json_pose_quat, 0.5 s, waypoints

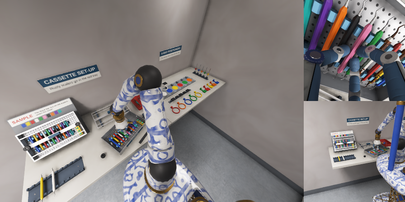R 429 17 34, 1 1 -100, -31 95 0, 13, tips 0 -17 146, 10 7 146, -11 7 145. Base. Camera 3 99 733, 55 -45 -71, -64 -77 0
{"arm": {"position": [0.429, 0.017, 0.034], "rotation": [0.003, -0.157, 0.988, 0.003], "gripper": 0.013, "thumb": [0.000, -0.017, 0.146], "index": [0.010, 0.007, 0.146], "middle": [-0.011, 0.007, 0.145]}, "base": [0.000, 0.000, 0.000]}

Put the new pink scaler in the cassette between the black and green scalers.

{"arm": {"gripper": 0.027, "thumb": [0.000, -0.019, 0.146], "index": [0.020, 0.011, 0.147], "middle": [-0.019, 0.011, 0.147]}}
